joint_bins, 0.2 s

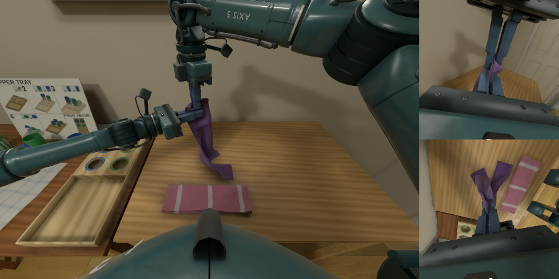R joints 114 2 -96 65 -66 95 -56, 486 40 390, 0 0 -100, -88 -48 -1, 4. L joints 67 55 -78 118 -165 0 -121, 489 35 360, 48 -88 0, -88 -48 -1, 4. Torso joints 344. Base. Head 0 43. Camera 112 0 596, 73 0 -68, 0 -100 0

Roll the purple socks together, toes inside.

128 128 128 127 128 129 128 53 128 128 128 128 128 128 128 1 128 128 128 128 128 128
